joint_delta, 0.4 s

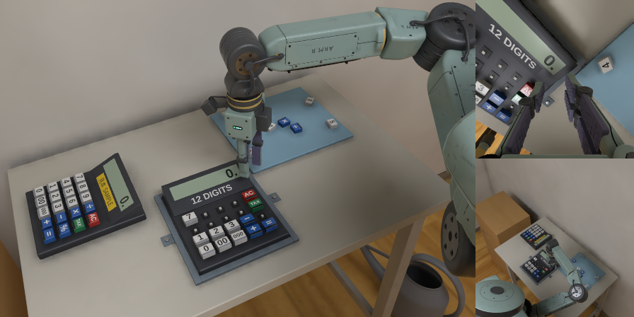R joints 31 111 -81 110 -67 91 33, 616 207 890, -1 0 -100, 74 -67 -1, 31. Torso joints 568. Base. Camera -9 459 1510, 70 -26 -67, -38 -92 -4

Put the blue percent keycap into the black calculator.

R481512423321487493656500 B500500500
